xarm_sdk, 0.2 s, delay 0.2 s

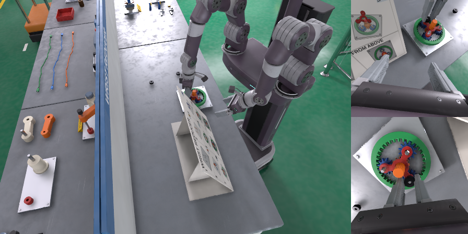R 372 -165 66, 1 0 -100, 69 73 0, 25. L 316 51 113, 33 -62 -71, -88 -47 0, 90. Base. Camera 873 593 974, -30 -56 -77, -85 52 -4
right.set_servo_cartesian([372.5, -164.7, 65.9, 179.8, 0.4, 136.6])
right.set_gripper_position(227)
left.set_servo_cartesian([315.6, 50.5, 113.0, 179.6, -45.0, -61.5])
left.set_gripper_position(815)
base.move(0.0, 0.0, 0.0)

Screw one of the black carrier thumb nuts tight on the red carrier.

right.set_servo_cartesian([372.4, -166.1, 66.1, 179.8, 0.5, 142.0])
right.set_gripper_position(336)
left.set_servo_cartesian([315.3, 49.2, 113.3, 179.7, -44.9, -61.5])
